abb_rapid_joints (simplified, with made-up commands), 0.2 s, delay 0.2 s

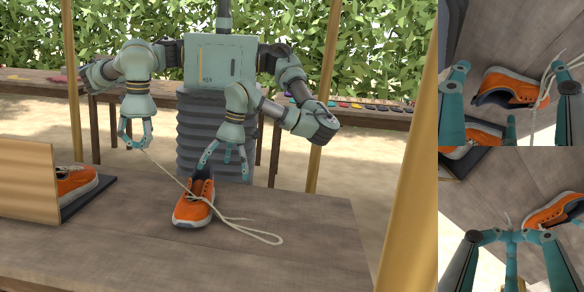R joints 78 25 -63 83 129 -141 1, 567 -149 214, 0 0 -100, -29 96 0, 0, tips 0 -6 134, 5 5 135, -6 5 134. L joints 56 27 -65 124 112 -131 13, 397 68 111, 8 -14 -99, 50 86 -9, 142, tips 0 82 147, 72 -41 147, -71 -41 147. Torso joints 391. Base. Camera 1448 172 535, -94 -11 -32, -13 99 5
T_ROB_R: MoveAbsJ [77.7,24.5,-63.3,82.9,129.5,-140.5,0.6], v10, fine, tool0;
T_ROB_R: g_MoveTo 0.0;
T_ROB_R: Set_thumb [0.0,-5.7,134.2];
T_ROB_R: Set_index [5.5,4.8,134.6];
T_ROB_R: Set_middle [-6.2,4.7,133.9];
T_ROB_L: MoveAbsJ [55.9,27.2,-64.5,124.4,111.9,-131.3,12.6], v10, fine, tool0;
T_ROB_L: g_MoveTo 142.1;
T_ROB_L: Set_thumb [0.0,82.4,147.1];
T_ROB_L: Set_index [71.6,-41.2,146.6];
T_ROB_L: Set_middle [-71.4,-40.9,146.6];
Set_torso [391.5];
Set_base [0.0,0.0,0.0];

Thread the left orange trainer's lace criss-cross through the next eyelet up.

T_ROB_R: MoveAbsJ [93.6,30.3,-72.1,74.3,142.3,-141.4,7.1], v400, fine, tool0;
T_ROB_R: Set_thumb [0.0,1.0,129.5];
T_ROB_R: Set_index [-1.5,-0.8,128.2];
T_ROB_R: Set_middle [1.2,-0.5,128.3];
T_ROB_L: MoveAbsJ [55.2,27.1,-64.3,124.1,111.3,-131.2,12.1], v20, fine, tool0;
T_ROB_L: Set_thumb [0.0,82.6,146.7];
T_ROB_L: Set_index [72.1,-41.8,146.2];
T_ROB_L: Set_middle [-72.1,-40.3,146.6];
Set_torso [394.8];
